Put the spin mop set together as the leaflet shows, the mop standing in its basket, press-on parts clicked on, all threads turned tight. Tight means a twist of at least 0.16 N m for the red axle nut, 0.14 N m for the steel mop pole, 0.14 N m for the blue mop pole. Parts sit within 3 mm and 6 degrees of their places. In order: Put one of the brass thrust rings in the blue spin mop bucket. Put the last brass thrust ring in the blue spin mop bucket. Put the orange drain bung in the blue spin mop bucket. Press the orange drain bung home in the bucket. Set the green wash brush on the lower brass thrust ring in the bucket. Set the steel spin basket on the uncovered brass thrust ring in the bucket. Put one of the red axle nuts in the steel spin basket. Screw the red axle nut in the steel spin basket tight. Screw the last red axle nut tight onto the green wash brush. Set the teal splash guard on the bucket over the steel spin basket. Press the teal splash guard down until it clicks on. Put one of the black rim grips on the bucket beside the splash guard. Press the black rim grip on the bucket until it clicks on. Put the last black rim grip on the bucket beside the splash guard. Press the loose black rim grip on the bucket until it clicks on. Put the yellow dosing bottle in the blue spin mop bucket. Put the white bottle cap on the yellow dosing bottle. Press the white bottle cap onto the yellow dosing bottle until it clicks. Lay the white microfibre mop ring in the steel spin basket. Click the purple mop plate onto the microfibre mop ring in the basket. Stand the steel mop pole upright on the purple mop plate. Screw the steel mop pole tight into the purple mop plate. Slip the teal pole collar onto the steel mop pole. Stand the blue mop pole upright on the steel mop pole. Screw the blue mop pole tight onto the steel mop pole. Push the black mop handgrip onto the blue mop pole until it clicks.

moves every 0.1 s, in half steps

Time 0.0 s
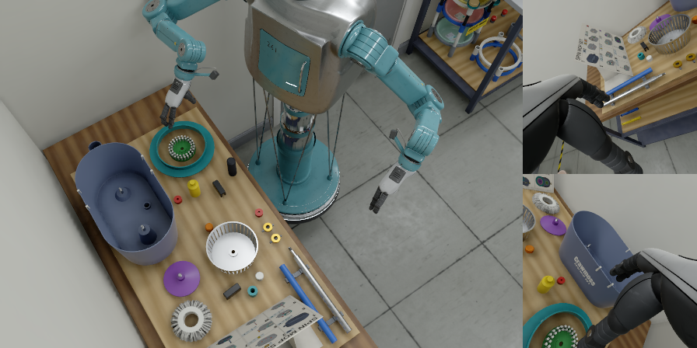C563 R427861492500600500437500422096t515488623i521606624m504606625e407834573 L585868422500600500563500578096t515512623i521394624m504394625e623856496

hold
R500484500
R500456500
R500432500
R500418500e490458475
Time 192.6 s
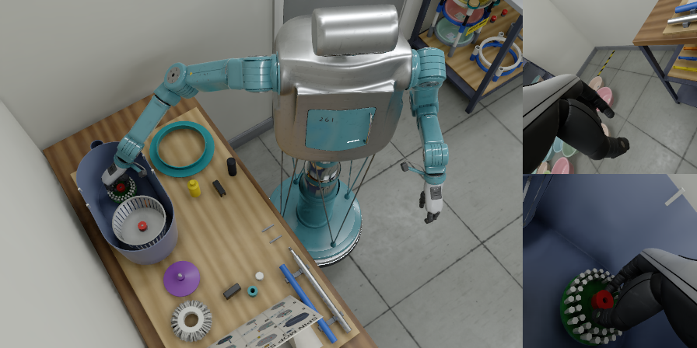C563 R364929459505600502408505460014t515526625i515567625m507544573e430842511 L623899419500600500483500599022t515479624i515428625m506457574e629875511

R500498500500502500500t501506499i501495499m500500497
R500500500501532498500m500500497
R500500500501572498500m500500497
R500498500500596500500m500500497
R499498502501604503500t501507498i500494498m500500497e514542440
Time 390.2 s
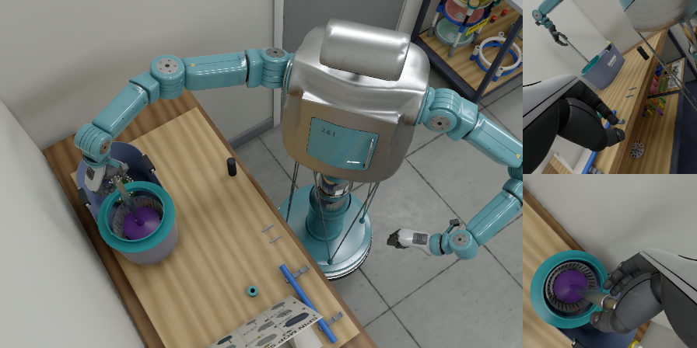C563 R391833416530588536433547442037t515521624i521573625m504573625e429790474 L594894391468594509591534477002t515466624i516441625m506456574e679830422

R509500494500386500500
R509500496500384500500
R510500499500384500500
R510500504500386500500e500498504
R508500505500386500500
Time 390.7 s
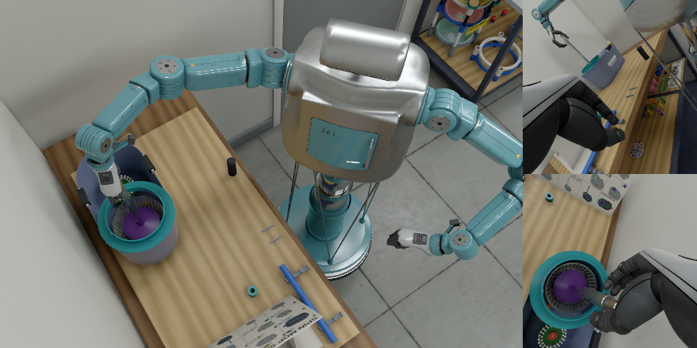C563 R392833416483588544518546413037t515521624i521573625m504573625e429791474 L594894391468594509591534477002t515466624i516441625m506456574e679830422

R507500507500386500500
R507502507502384501500
R506500509502384501500
R504500509500386500500
R501500510500386500500e500496500
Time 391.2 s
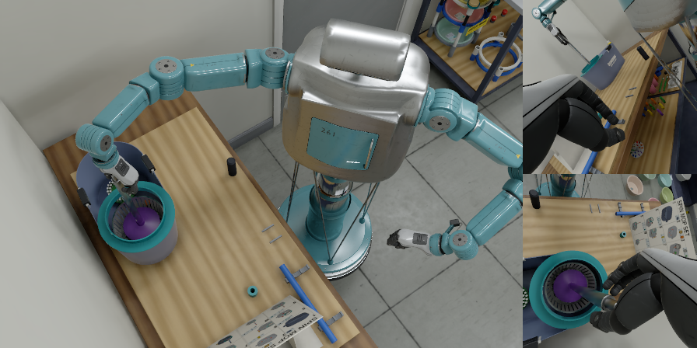C563 R392833416453588506584547473037t515521624i521573625m504573625e428793475 L594894391468594509591534477002t515466624i516441625m506456574e679830422

R498500511502386501500e502494501
R496500510502384501500i500499500m500499500e501496498
R495502508500384500500t500506500i500495500m500493500
R493500507500386500500t500510500m500490500
R495500504502420501500i500495500m500495500
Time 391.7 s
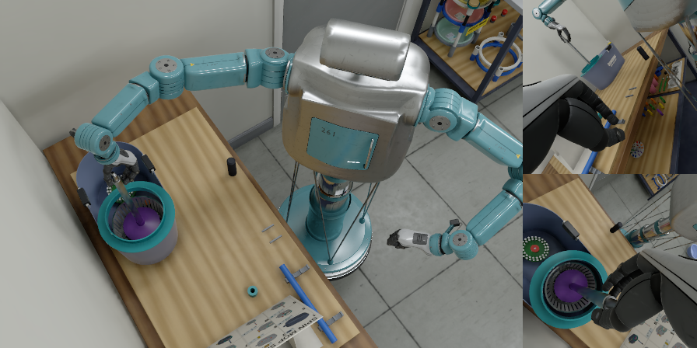C563 R391833417470588463566547558026t516527624i521569626m504566625e428792475 L594894391468594509591534477002t515466624i516441625m506456574e679830422

R500500500502464501500t500503500i500494500m500495500
R500500500500492500500t499499500i500499500m500499500
Rt500507498i500494498m500495498
Rt501515496i500491497m500494498
R501502498500514500500t501515496
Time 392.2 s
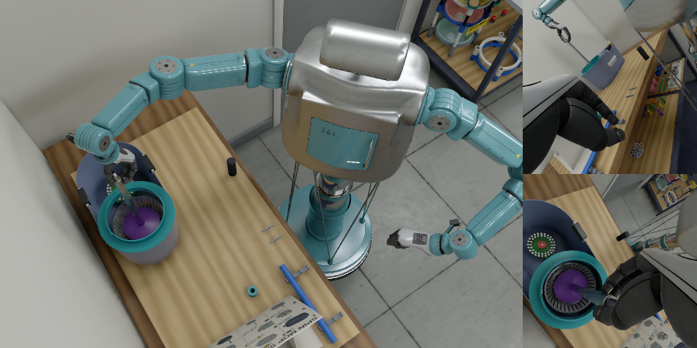C563 R391833417473588461562547563020t516530624i521564625m504565625e428792475 L594894391468594509591534477002t515466624i516441625m506456574e679830422

R502506497500534500500t501515496i499492498m500493498
R503508495499564502500t500513496
R504508493499592502500t501515495i499492498m500492497e498496506
R503508492500606500500t501518494i500491497e500496504
R499506490500612500500t501521493i500490497m501492497
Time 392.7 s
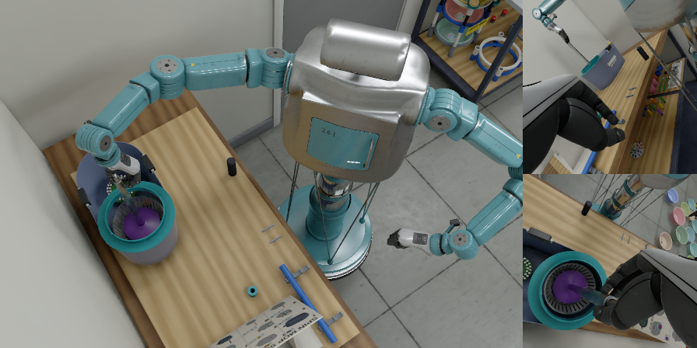C563 R392833417455588489589546506019t516530623i521563624m503564625e429792475 L595894391468594509591534477002t515466624i516441625m506456574e679830422

R498506489502612501500
R496506491502612501500m501491497
R494508491501612503500
R491508492501614503500e501494506
R492508495502614501500
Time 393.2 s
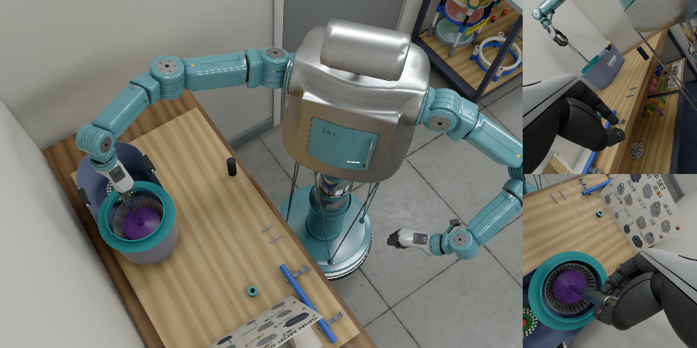C563 R392833416467589533551546427019t516530623i521563624m504564625e429792474 L595894391468594509591534477002t515466624i516441625m506456574e679830422

R489508495502612501500
R488508497502612501500
R488508500503612499500
R487508501503612499500
R488508504503612499500e501496498
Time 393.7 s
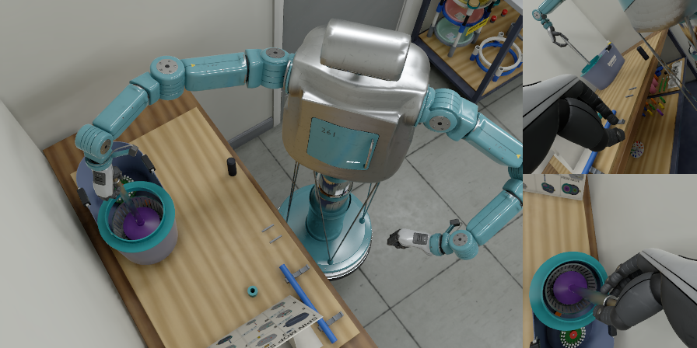C563 R391833415511589545465546418018t516530623i521563624m504564625e429791474 L595894391468594509591534477002t515466624i516441625m506456574e679830422

R489510507503614499500e502494504
R490510508501614498500e501494503
R492510509502612497500
R494510510502612497500
R495510511502612497500
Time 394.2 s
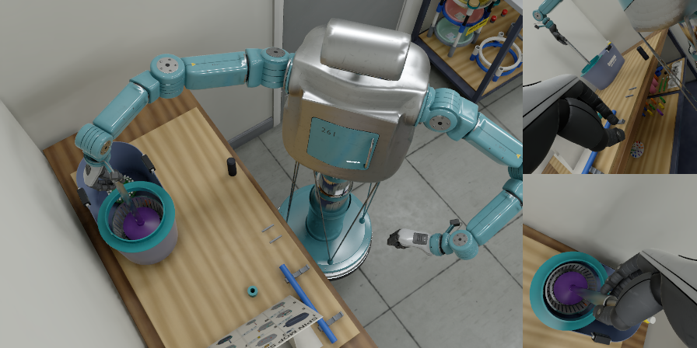C563 R390833416544589513412545487018t516530624i521562624m504564625e429790474 L595894391468594509591534477002t515466624i516441625m506456574e679830422

R499510513502612497500
R501510513500612496500
R502510511500612496500e502498501
R505510510500614496500e500498500
R507510507500614496500e502502501
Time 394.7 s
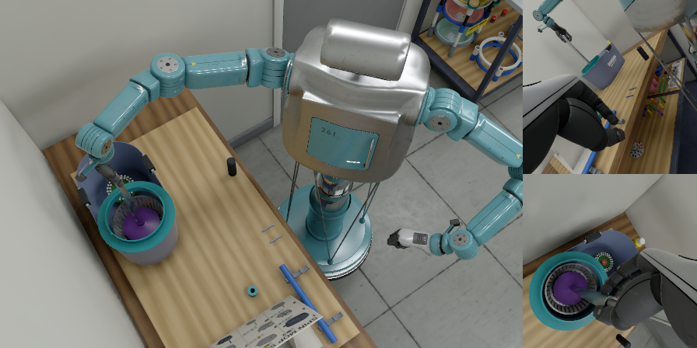C563 R391833417534589469443546569018t516530624i521562624m504564625e429790474 L595894391468594509591534477002t515466624i516441625m506456574e679830422

R508512505498612496500e498504503
R508512505498610496500t501519494i499493498m501492497
R506506502498580496500t500509498i500497499m500496499
R500500500498538496500t500499500i500501500m500500501
R499498497i500501500m500501500
